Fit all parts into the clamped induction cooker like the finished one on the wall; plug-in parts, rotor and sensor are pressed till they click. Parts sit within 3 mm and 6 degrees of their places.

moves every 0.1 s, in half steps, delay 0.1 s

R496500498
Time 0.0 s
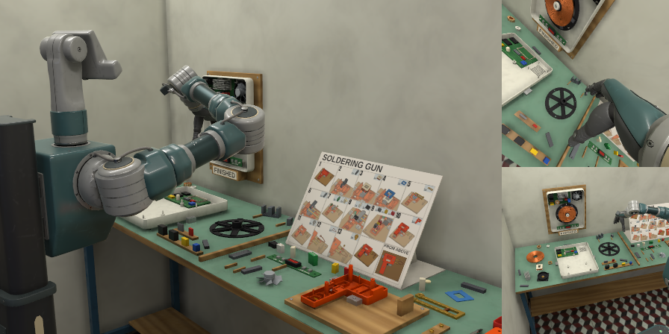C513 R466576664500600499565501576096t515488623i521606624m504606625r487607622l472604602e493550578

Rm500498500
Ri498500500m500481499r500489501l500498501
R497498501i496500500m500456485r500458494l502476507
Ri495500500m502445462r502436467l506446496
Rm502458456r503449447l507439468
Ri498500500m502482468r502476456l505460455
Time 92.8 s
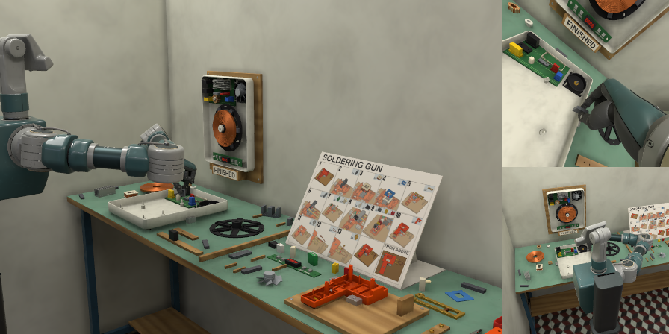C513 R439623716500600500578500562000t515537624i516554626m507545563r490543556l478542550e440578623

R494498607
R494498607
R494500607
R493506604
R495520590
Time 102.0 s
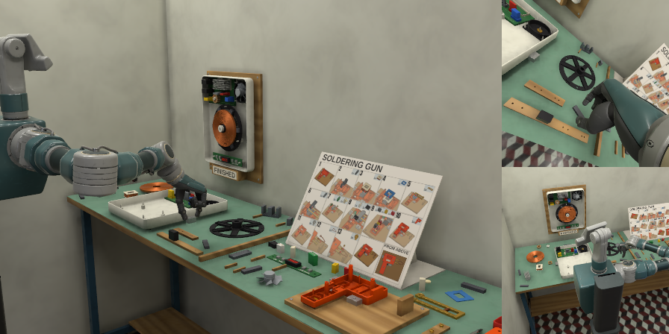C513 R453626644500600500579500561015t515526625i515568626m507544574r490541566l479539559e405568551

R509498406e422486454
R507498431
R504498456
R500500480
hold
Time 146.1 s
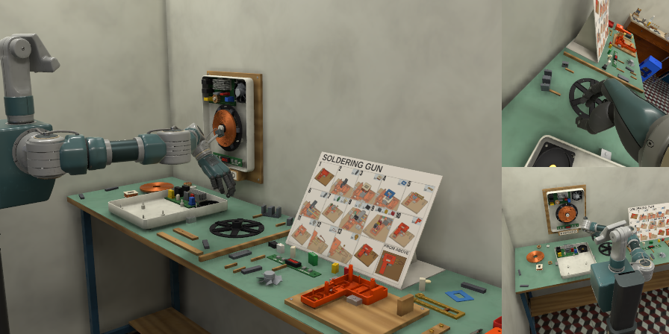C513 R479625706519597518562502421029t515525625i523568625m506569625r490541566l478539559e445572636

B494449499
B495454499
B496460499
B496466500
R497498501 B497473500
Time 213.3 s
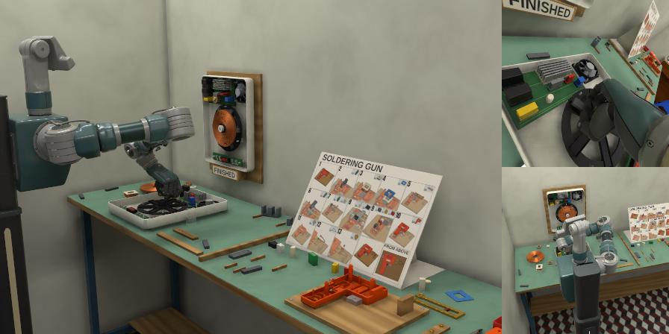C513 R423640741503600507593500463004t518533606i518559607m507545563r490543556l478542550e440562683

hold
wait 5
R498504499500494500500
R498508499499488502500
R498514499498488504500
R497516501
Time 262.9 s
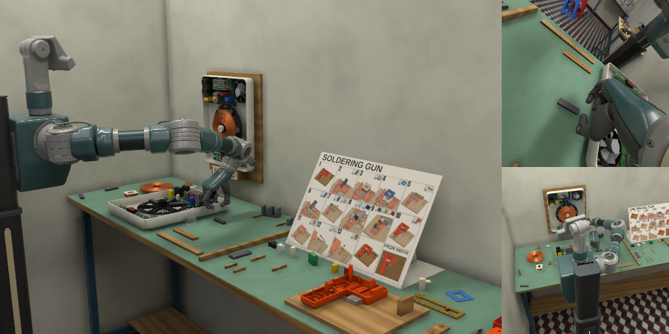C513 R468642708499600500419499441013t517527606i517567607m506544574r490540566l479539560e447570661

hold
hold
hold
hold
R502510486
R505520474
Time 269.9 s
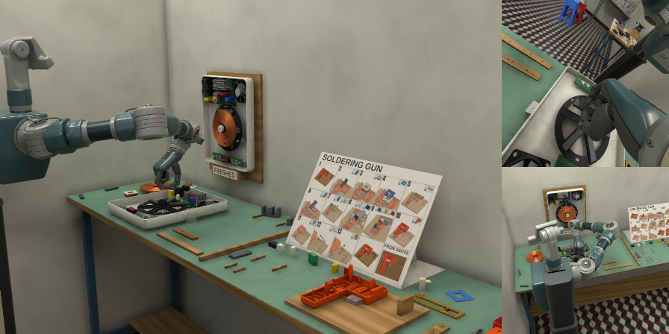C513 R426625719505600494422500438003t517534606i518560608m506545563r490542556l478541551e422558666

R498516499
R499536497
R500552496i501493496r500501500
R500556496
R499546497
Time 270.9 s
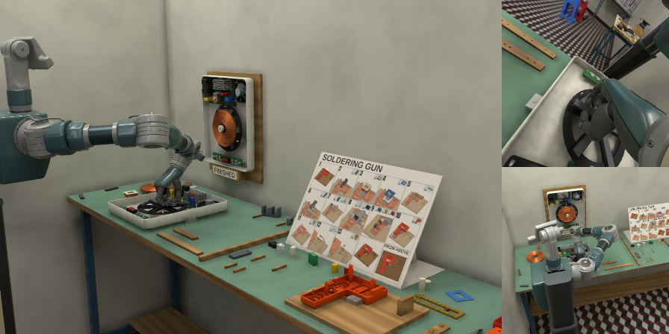C513 R426640718505600493422500438003t517534606i518560607m506545563r490543556l478541551e422565667

hold
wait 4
R499506502496500500500
R498512504493500501500
R498516504493500501500
R497514501
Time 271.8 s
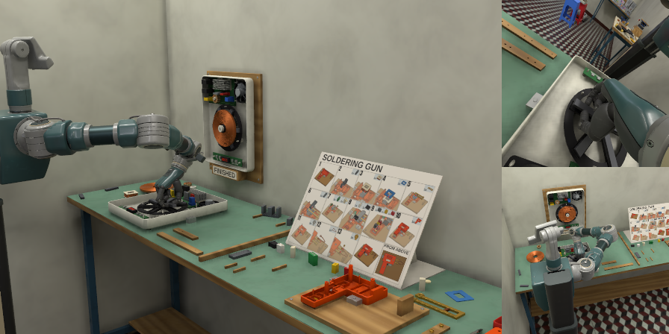C513 R426642719504599490422497438003t517534606i518560607m506545563r490543556l478541551e423566670

R496510500
R496504500
R495502502
R496502505502500501500
R496502505505500504500
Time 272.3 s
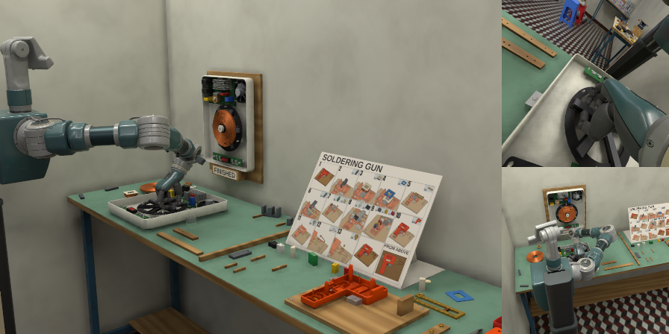C513 R426643719504599490422497438003t518534606i518560607m506545563r490543556l478541551e423566671

R497502501506500505500
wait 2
Rt500504499i501495497
Rt500501500i500498499
Rt500499500i500501500
Rt500498500
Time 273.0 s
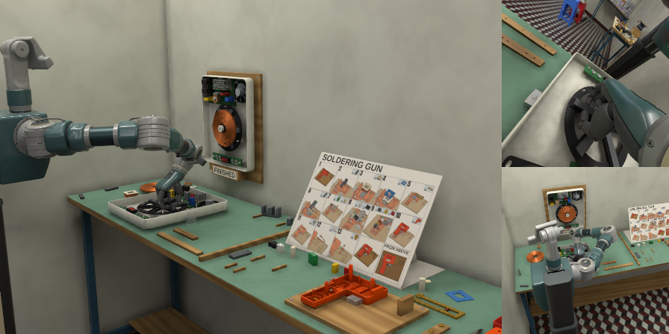C513 R426643719502600493422497438004t518534606i518560607m506545563r490543556l478541551e423567670

Rt500497500i500502500
Rt500497501i500503500
Rt500495501i499505501
Rt500495501i499505501
Rt499495501
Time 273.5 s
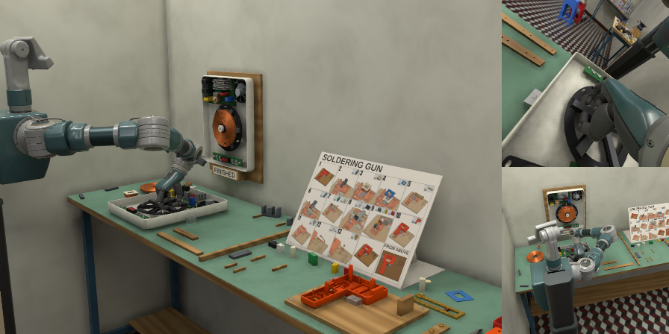C513 R426643719502600493422497438009t518530605i518565607m506545563r490543556l478541551e423567670

Ri500501500m500499503r500499502l500499501
Rt500500501m500499507r500497504l500499503
Rt500501500m500499509r500498506l501497504
R497496501r500499504l501499505
Rm500500504
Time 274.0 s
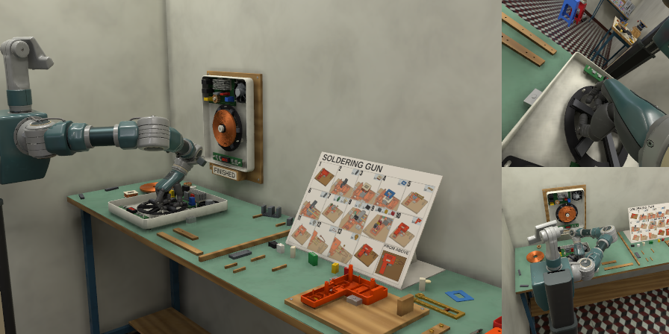C513 R426643719501600493422497438013t517527606i517566608m506543570r490540561l479539554e423567670

Rm500500503r500500502l500500502
Rr500500502l500500502
R496498498r500500502
Rr500500502l500500502
Rr500500502
R497494501t500497500i499503500
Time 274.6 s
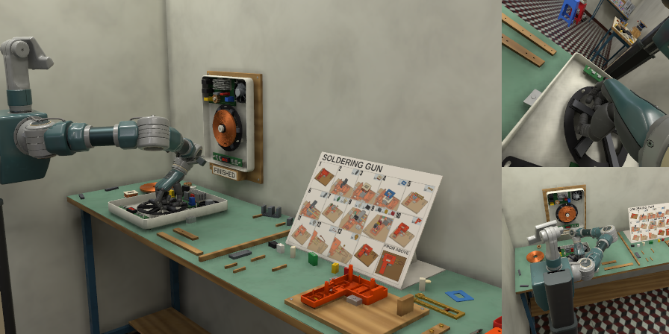C513 R426643719501600493422497438012t517528606i517566608m506543574r490540565l478539559e423567669

R497476501t499491501i499508500
R496454505500502500500t498486504i498513503
R480438524500510500500t497484511i498516511
R465436548502522501500t499486515i499516517e499472522
R451456570503530499500t501489513
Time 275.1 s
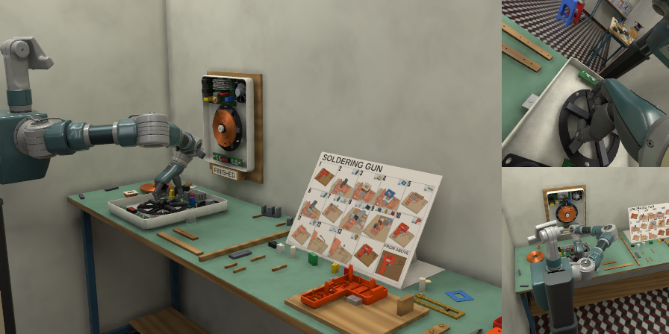C513 R423633722501600493419497442036t515512614i515583616m506543574r490540566l478539559e422562670

R443480582503536499500
R437496586500538500500i500500501
R437500588502538501500
R438500589503538499500t499500500
R438500589503538499500
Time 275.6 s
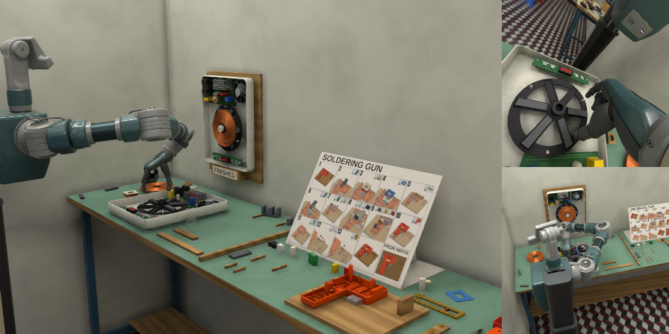C513 R409629744500600494405498470048t516504624i515590625m506543574r490540566l478539559e422562682

R438500589503538499500e494498543
R437500588504538500500e493498545
R439498587505538498500e492498542
R439500587503538497500e489498548
R438500589503540499500
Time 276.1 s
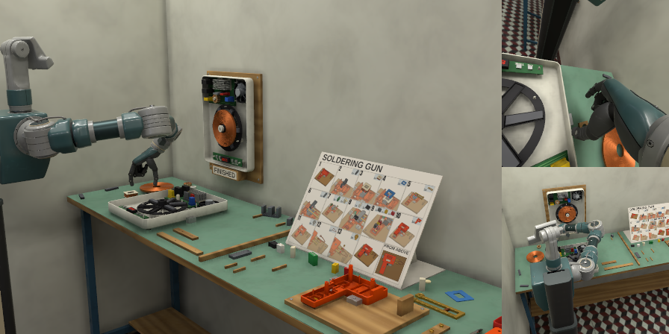C513 R393629767499600496400500504048t515504624i515590625m506543574r490540566l478539559e420561695

R437500588504540500500
R437500588504538500500
R438500589503538497500
R438500589503538497500
R438500589504538500500
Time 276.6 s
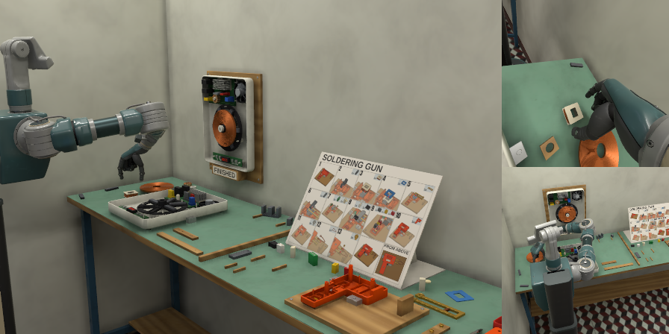C513 R377629790499600497407501538048t515504624i515590625m506543574r490540566l478539559e414559710

R438502589504538500500
R442508586503538497500
R450524572503532497500
R463542553503524499500
R480546530503514499500
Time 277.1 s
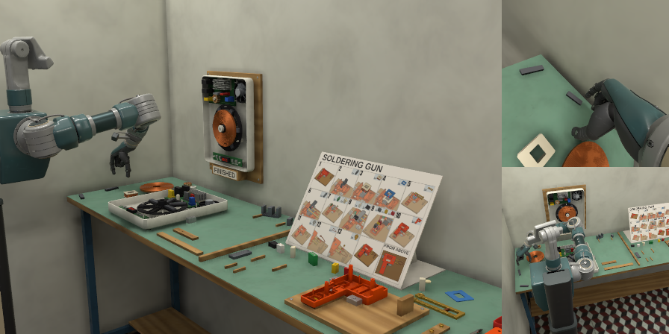C513 R362633810500600499424500564048t515504624i515590625m506543574r490540566l478539559e404556725

R491538509
R498520499
hold
hold
R498500499
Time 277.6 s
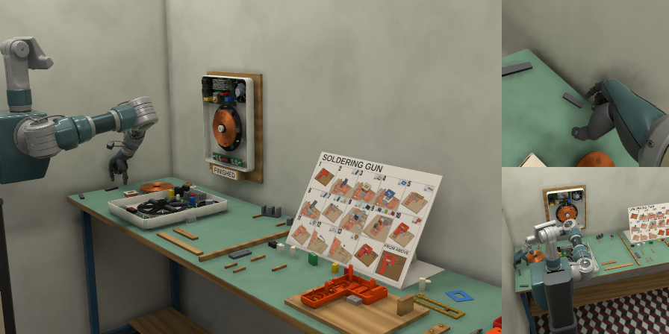C513 R361639813500600500426500568048t515504624i515590625m506543574r490540566l478539559e403559727

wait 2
R488508492
R480518487500502500500
R478528486
R484532491
R491526496
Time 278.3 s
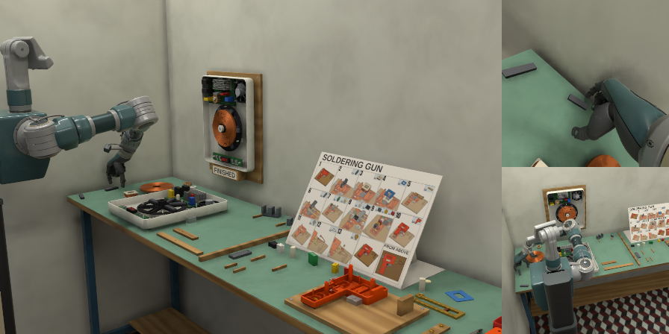C513 R358643811500600500427500568048t515504624i515590625m506543574r490540566l478539559e403559728

R496518498
hold
hold
R498500499
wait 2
R498504499
R498506499
hold
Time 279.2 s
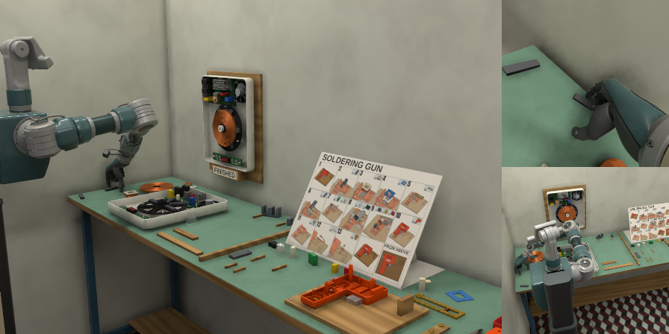C513 R357647810500600500427500568048t515504624i515590625m506543574r490540566l478539559e403561728

hold
R499508497t500502498i500494492
R502512496t501508491i501489484
R502516495t501512483i501489483
R500518496t501512485i501491490
R499514497t500511490i499502501
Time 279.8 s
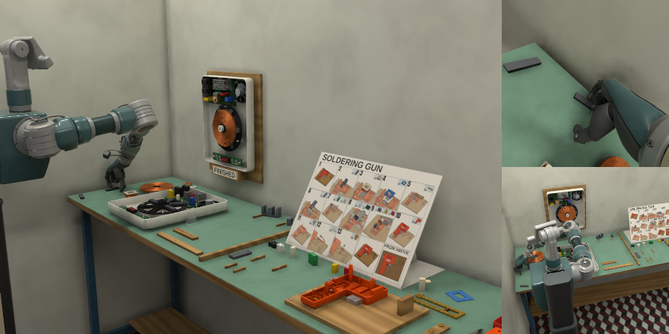C513 R358649810500600499427500568032t517513612i516578609m506543574r490540566l478539559e403562728

R502512496t500510497
R502514495t500503500i501496498
R504514495i502492496m500500498r500500498l501500499
R504516495t500498501i502491496m500500497r500500497l501501498
R502512496t500501499i501492498m500500497l501500497
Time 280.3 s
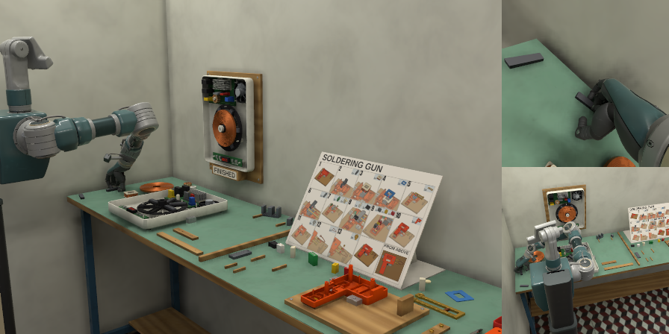C513 R358651809499600500427499568021t517522606i517573607m506543573r490540565l479539559e404564727

Rt500502499i500494499m500500497r500500497
R501510498t500503499i500495499m500500497r500501498l500500498
Rt501505500i501494500m500500497r500501498
Rt501506500i501494499r500501498l500501499
Rt501507500i501494499m500501498l500501499
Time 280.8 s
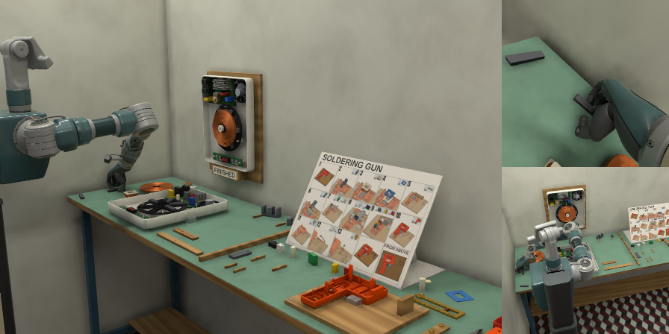C513 R359652809500600500427500568014t517525604i518565605m506543568r490541561l479540555e404564727

Rt501508499i501494499l500501498
Rt500509499m500501498r499501498
Ri500498500m500500498r499501498l500501498
Rt500502501i500499501m500500497r500501497l500501498
Rt501502501i500498501m500500497l500501498
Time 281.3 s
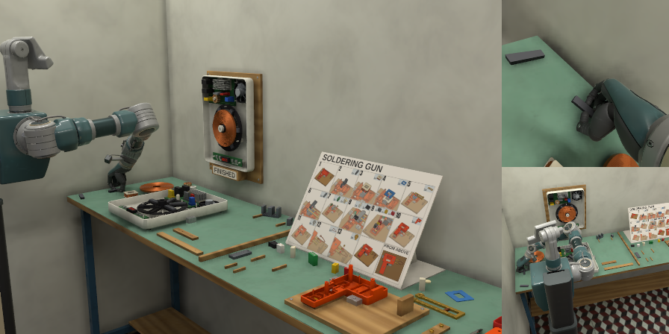C513 R359652809500600500427500568005t517532604i519560604m506544566r490542558l478541553e404564727

Rt500502500r500501498
R496506500t501504500i501495500l500500499
Rt501504499i501494499
R496506500
R494504499
R494490499
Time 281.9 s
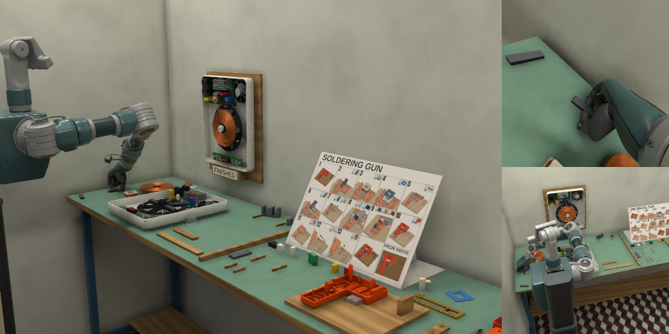C513 R359651809500600500427500568004t518533606i519559606m507545563r490543556l478542551e404564727

R494470499
R498434499t500506497i501493497
R501406494
R511400474500498500500
R527414451500494500500
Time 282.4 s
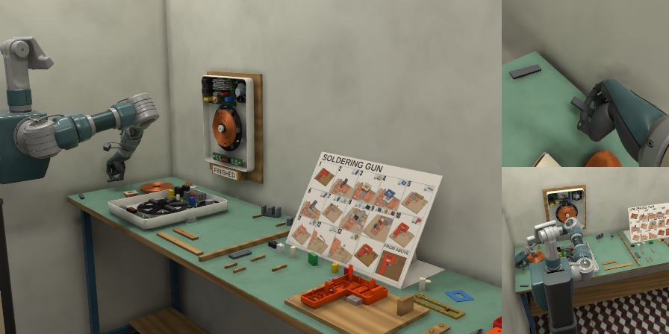C513 R360634807500600500427500568004t518533606i519559607m507545563r490543556l478542551e405552722

R542446425497490501500
R552474409497490501500
R555494402497490503500
R555498402497488501500
R553500401496488500500
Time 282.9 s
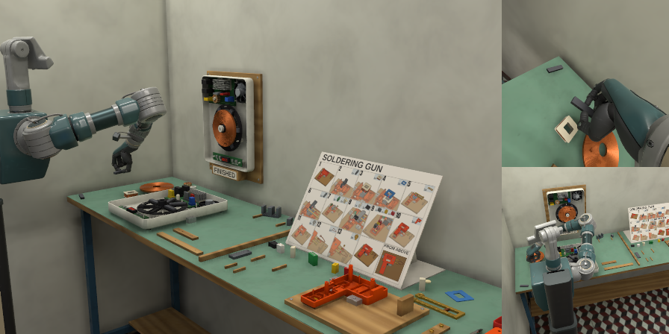C513 R373627784499600499421500561004t518533606i519559607m507545563r490543556l478542551e416550699

R554500404496488500500
R555502402495488502500
R555502402497488503500
R555500402497488501500
R555500402496488500500
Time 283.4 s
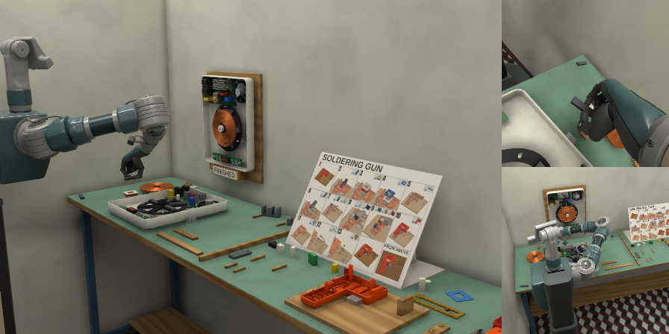C513 R388627758497600497415499552004t518533606i519559607m507545563r490543556l478542551e421553673

R555500402496488500500
R555500402496488500500
R555502402496490500500
R555502402496488500500
R557506403496488500500
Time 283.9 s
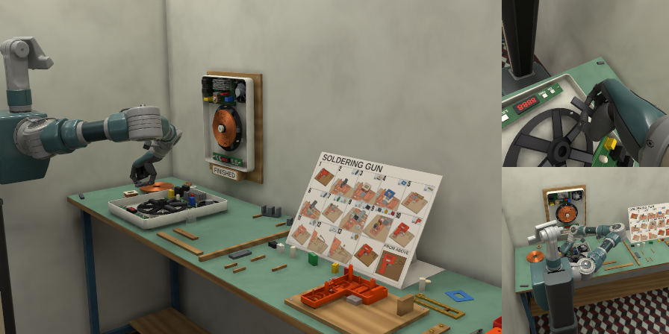C513 R403627732497600494410500543004t518533606i519559607m507545563r490543556l478542551e419558651

R555514406496490500500e480512441
R542538427496492500500
R528558453497494501500
R512558477
R503544493
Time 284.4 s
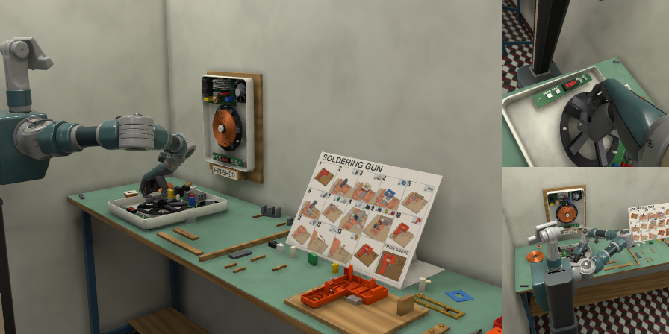C513 R413637716496600492407499537004t518533606i519559607m507545563r490543556l478542551e416563642

R498522499
R497506501
hold
hold
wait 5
R496502505496494500500
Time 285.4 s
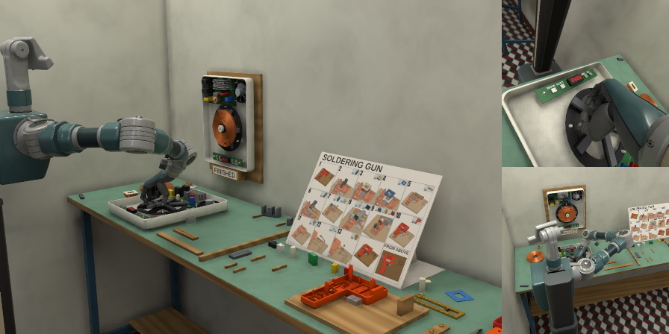C513 R413640716497600492407500537004t518533606i519559607m507545563r490543556l478542551e416564642

R496504509490486502500
R497506512487482505500
R497506512487482505500
R497510507490488502500
R497514503495494502500
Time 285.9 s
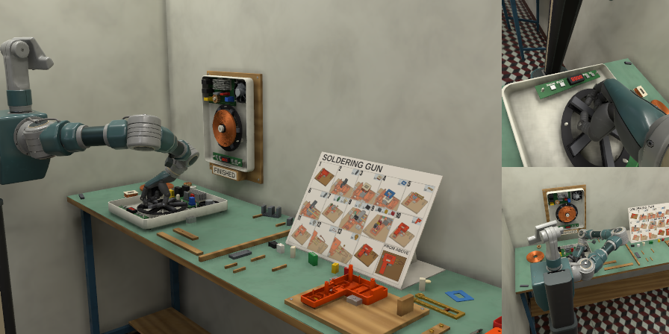C513 R413642718495598482403500525004t518533606i519559607m507545563r490543556l478542551e420563653

R497510501
R497506501
R498506504501500498500
R500504504
R498504504505500498500
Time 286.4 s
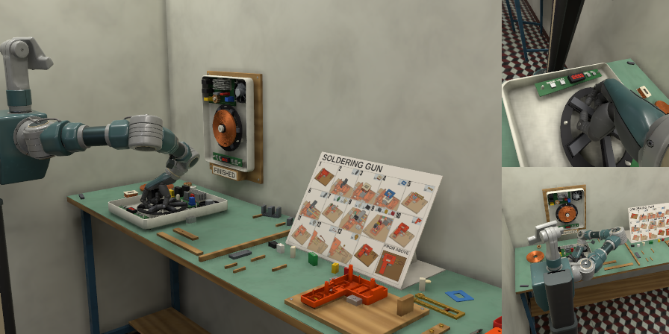C513 R413643718495598482403500524004t519533605i518560607m507545563r490543556l478542551e420564654

R497504501508500497500
hold
Rt499505498
R497504501
hold
Rt499504499i501494497
Rt499501499i500498499
Rt500499500i500501500
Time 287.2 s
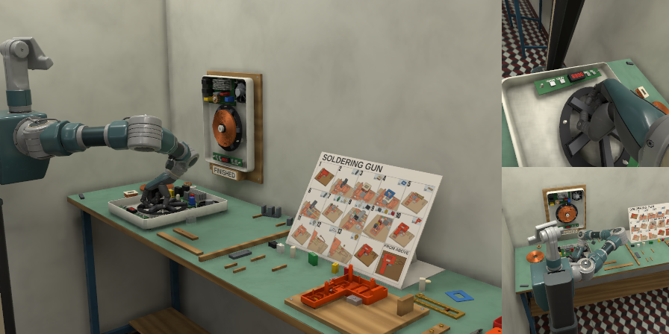C513 R413643719496599485403500524004t519533605i518560607m507545563r490543556l478542551e420564653

R497502501t500498500
Rt500497500i500502500
Rt500497501i500503501
Rt500495501i499505500
Rt500495501i499505501
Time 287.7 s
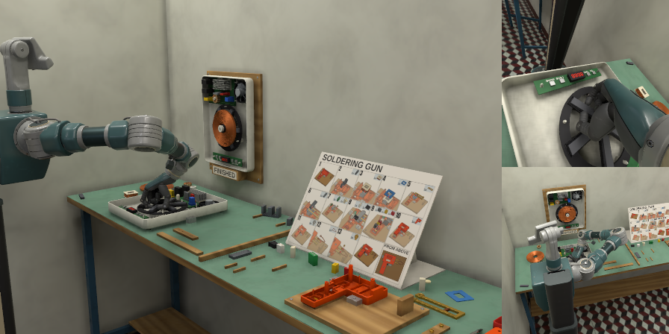C513 R413643719496599485403500524007t519531605i519562607m507545563r490543556l478542551e420564653

Rt500495501
Ri500501500
Rt499500500m500499503r500499502l500499501
Rt499501500
Rl500500501
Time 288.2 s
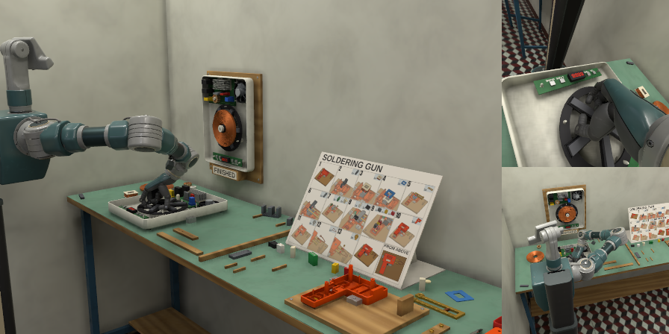C513 R413644719496599485403500524013t518527606i518566607m507544565r490543557l478541552e420564653

R498496499t500501500l501500501
Rm500500503r500499502l501499503
Rt500500501i500501501m500500505r500499505l501499504
Rm500500506r500500504
Rm500500505r500500503l500500503
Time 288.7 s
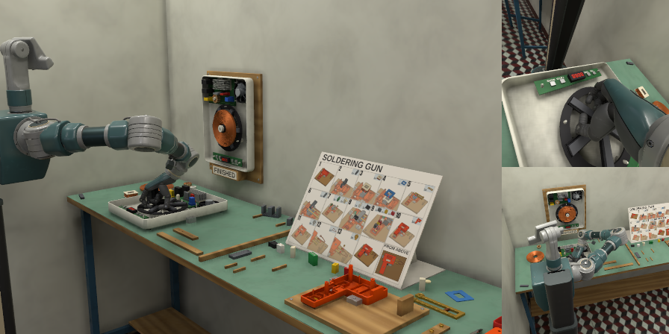C513 R413643718496599485403500524012t518528606i518566607m506543570r490541561l478540555e420564652

Rr500500502
R497496501t499499500m500500502r500500502l500500502
R497476501r500500502
R494454504
R477440518503496499500r500499501l501500501
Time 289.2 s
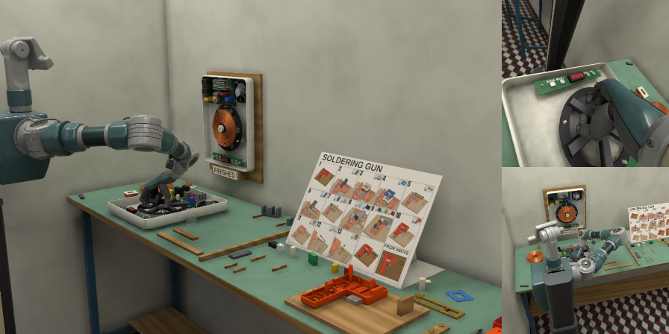C513 R413640719496599485403500524013t517527606i518567608m506543574r490541565l478540558e419562651

R457438533503490499500r500499501e501468518
R435456552503486499500
R423478564502484501500l500499501
R417494568504482502500
R416498570506482501500
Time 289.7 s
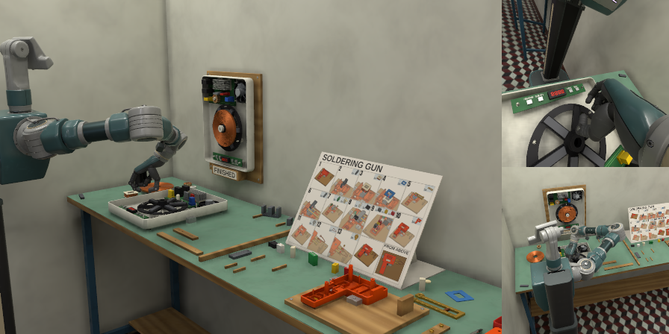C513 R399629730498599487401500514013t517527606i518567608m506543574r490540566l479539559e421557663

R414500569506482501500
R415500567504482502500
R415500567504482502500
R417500568504484500500e493496589
R417498568506484501500e486498595
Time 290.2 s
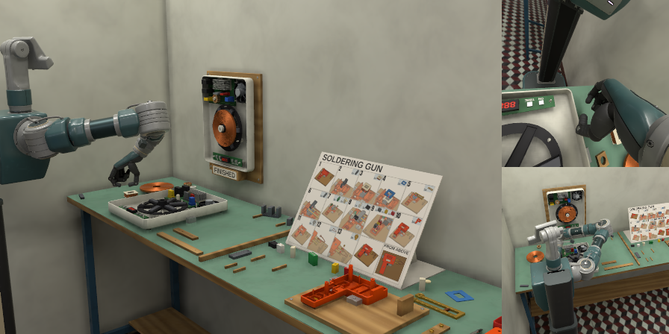C513 R378630748499600491400499497013t517527606i518567608m506543574r490540566l478539560e421556686

R417498568506482501500e481502597
R417500568506482501500e475502596
R417500568504482500500e468504595
R415500567504482500500
R415500567504484500500
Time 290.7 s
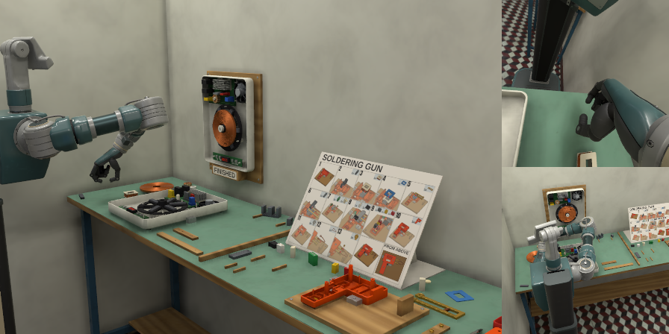C513 R356629766500600495402499481013t517527606i518567608m506543574r490540566l478539560e413556711

R417500568506484501500
R417500568505482502500
R418508566504482502500
R423518564504484500500e441548577
R444542547504488500500e458576554
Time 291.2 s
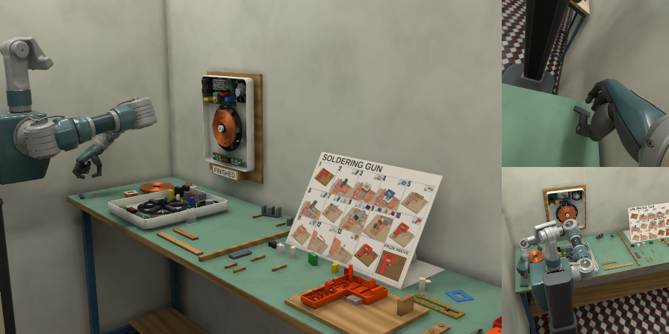C513 R335631784500600498406499466013t517527606i518567608m506543574r490540566l478539560e398562734

R466560526
R488556508502498501500
R496538500e499572497
R501518498e503564493
R501508498e502528495
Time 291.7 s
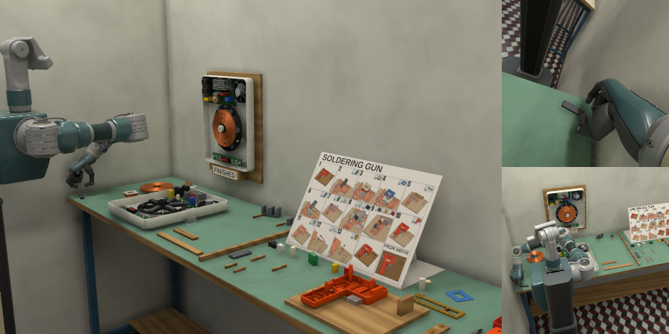C513 R328642789499600499408499461013t517527606i518567608m506543574r490540566l478539560e395580737

hold
hold
hold
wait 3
R501500498
hold
